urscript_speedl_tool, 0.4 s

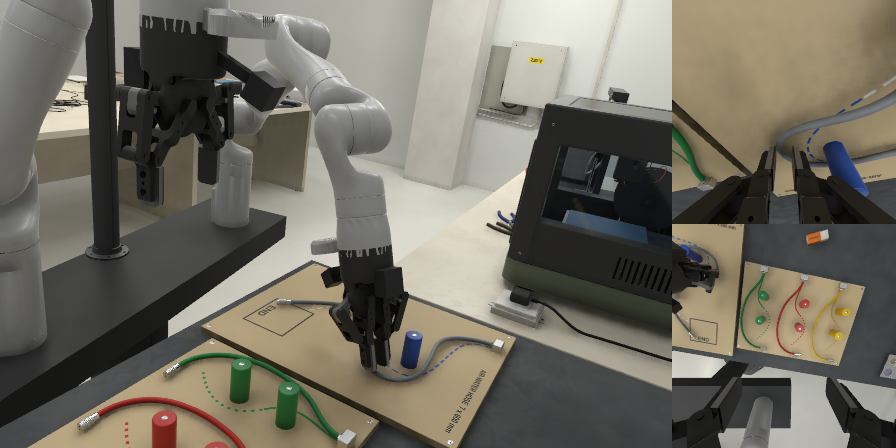R -132 155 494, 0 100 0, -34 0 -94, 85. L 105 412 632, 22 94 -28, 79 0 61, 17. Camera 447, 4 34 94, 99 -12 0

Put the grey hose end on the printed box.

speedl(in_tool([0.000, 0.000, 0.000, 0.00, 0.00, 0.00]), a=5) # right
rq_move(0) # right
speedl(in_tool([0.073, -0.011, -0.144, -0.20, 0.21, -0.59]), a=5) # left
rq_move(182) # left
